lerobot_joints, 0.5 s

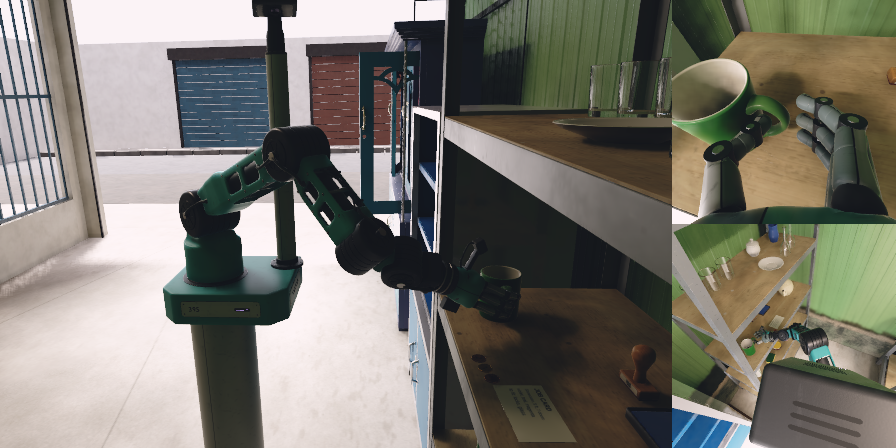R joints -48 59 81 -51 -5 51, 294 651 69, -25 87 -42, 96 27 -2, 22, tips 0 -19 122, 19 18 123, 0 18 123, -19 18 123. Camera 1144 401 458, -96 -7 -27, -7 100 -2
{"j1.pos": -47.8, "j2.pos": 58.7, "j3.pos": 80.6, "j4.pos": -50.7, "j5.pos": -5.1, "j6.pos": 50.9, "grip.pos": 21, "thumb_x.pos": 0.0, "thumb_y.pos": -19.3, "thumb_z.pos": 121.5, "index_x.pos": 19.3, "index_y.pos": 18.4, "index_z.pos": 123.1, "middle_x.pos": 0.0, "middle_y.pos": 17.9, "middle_z.pos": 122.8, "ring_x.pos": -19.3, "ring_y.pos": 18.3, "ring_z.pos": 122.7}

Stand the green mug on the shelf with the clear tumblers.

{"j1.pos": -48.7, "j2.pos": 59.8, "j3.pos": 78.9, "j4.pos": -50.0, "j5.pos": -5.2, "j6.pos": 51.8, "grip.pos": 20, "thumb_x.pos": 0.0, "thumb_y.pos": -17.9, "thumb_z.pos": 121.5, "index_x.pos": 19.3, "index_y.pos": 16.9, "index_z.pos": 123.0, "middle_x.pos": 0.0, "middle_y.pos": 16.4, "middle_z.pos": 122.9, "ring_x.pos": -19.3, "ring_y.pos": 16.9, "ring_z.pos": 122.7}
